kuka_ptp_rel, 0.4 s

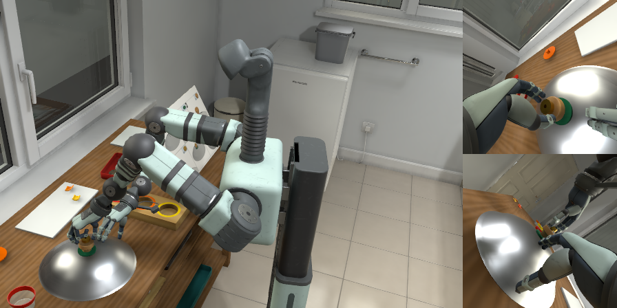R joints 101 4 -9 96 -71 17 -76, 486 -53 43, 22 44 -87, 39 78 49, 80, tips 13 -7 104, 20 86 105, 5 86 105, -8 33 56. L joints 123 -12 39 95 54 1 35, 533 42 115, 0 1 -100, -91 -42 0, 36, tips 12 -15 105, 20 -64 105, 5 -64 105, -8 -34 55. Torso joints 686. Base. Camera 45 1143 1131, 5 -86 -51, -99 -10 7

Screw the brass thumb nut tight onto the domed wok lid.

R: PTP_REL {A1 0.05, A2 -0.06, A3 0.02, A4 0.12, A5 0.03, A6 0.08, A7 -0.06}
R: GRIP(65.1)
L: PTP_REL {A1 -5.33, A2 -7.42, A3 -0.48, A4 -15.49, A5 12.46, A6 -14.98, A7 12.03}
L: GRIP(22.4)
L: SET_thumb({thumb_x 0.0, thumb_y -6.1, thumb_z 0.0})
L: SET_index({index_x 0.0, index_y 7.3, index_z 0.0})
L: SET_middle({middle_x 0.0, middle_y 6.9, middle_z 0.0})
